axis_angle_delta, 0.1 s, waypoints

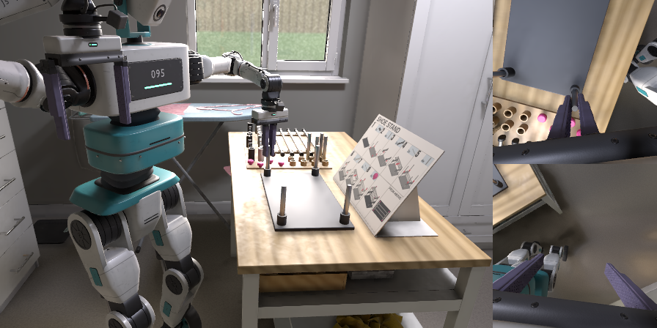R 259 -282 365, 0 0 -100, 0 -100 0, 128. L 270 411 107, 0 0 -100, -50 -87 0, 14. Base. Camera 874 -697 553, -50 79 -36, 84 54 2

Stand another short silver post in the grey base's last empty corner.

right position: 0.0 0.1 0.0; rotation: -0.85 0.53 0.02 0.1
left position: 0.0 0.0 -0.4; rotation: 0.58 -0.36 0.73 0.4; gripper: 0.0
base: 0.0 0.0 0.0
